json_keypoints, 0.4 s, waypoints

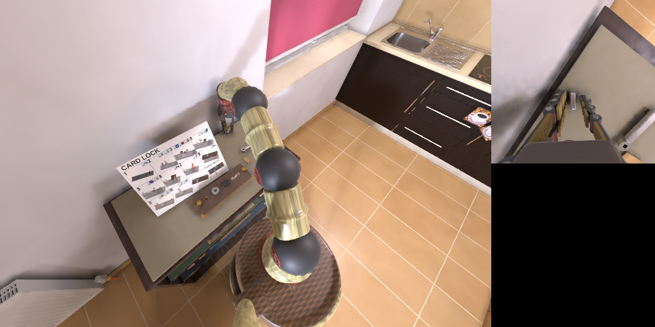R 789 -142 46, 0 1 -100, -65 -76 -1, 29. Base. Camera 43 155 905, 47 -26 -84, -49 -87 0
{"arm": {"points": [789.4, -142.7, 165.7, 805.1, -123.1, 45.8, 773.7, -160.3, 45.5]}, "base": [0.0, 0.0, 0.000]}

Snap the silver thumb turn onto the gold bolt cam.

{"arm": {"points": [788.9, -141.3, 164.0, 795.3, -132.7, 44.0, 782.4, -147.9, 43.9]}}
